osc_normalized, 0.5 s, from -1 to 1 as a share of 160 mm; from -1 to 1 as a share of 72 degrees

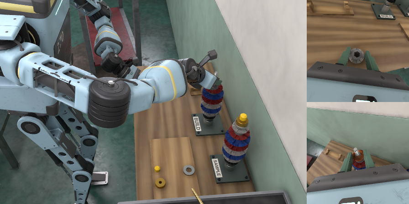R 628 -96 252, 62 49 -61, 62 -78 0, 32. L 376 96 32, 75 -22 -62, -27 -96 0, 43. Base. Camera 412 -938 971, -1 71 -70, 100 -1 -2

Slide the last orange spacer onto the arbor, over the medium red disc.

[0.001, 0.002, -0.081, 0.000, 0.000, 0.000, 0.99, 0.001, 0.003, -0.047, 0.000, 0.000, 0.007, 0.21, 0.000, 0.000, 0.000]
